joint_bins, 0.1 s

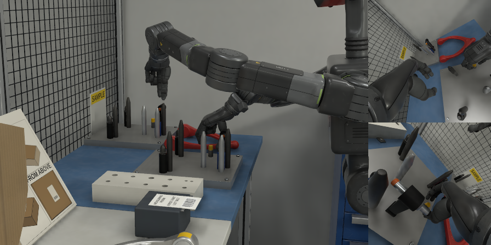R joints 65 47 -69 127 -146 86 -118, 458 -148 66, 10 -7 -99, 98 17 8, 30, tips 15 24 124, 23 68 125, 6 71 125, -10 41 61, -22 40 55. L joints 106 8 -84 51 111 -70 -27, 600 -50 252, 0 0 -100, -33 94 0, 32, tips 15 -23 124, 24 -70 126, 6 -71 125, -10 -40 66, -21 -39 59. Torso joints 254. Base. Camera 158 1599 562, 21 -95 -23, -98 -22 0

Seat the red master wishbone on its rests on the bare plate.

128 128 128 128 128 128 128 81 128 128 128 128 128 128 128 128 128 128 128 128 128 128 129 128 128 128 128 128 128 128 84 128 128 128 128 128 128 128 128 128 128 128 128 128 128 128 128 128 128 128
